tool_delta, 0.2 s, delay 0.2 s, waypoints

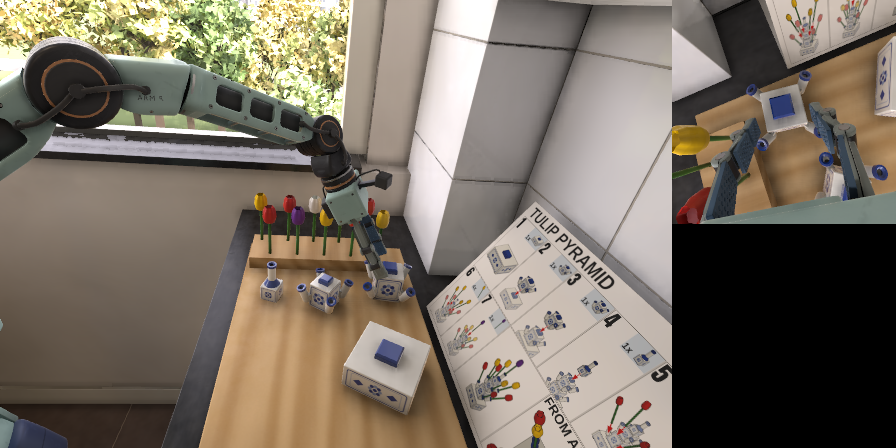R 123 448 633, 50 87 -5, -9 -1 -100, 70. Base. Camera 1468, 4 51 86, 100 -8 0

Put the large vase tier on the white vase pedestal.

R501502538 B500500500
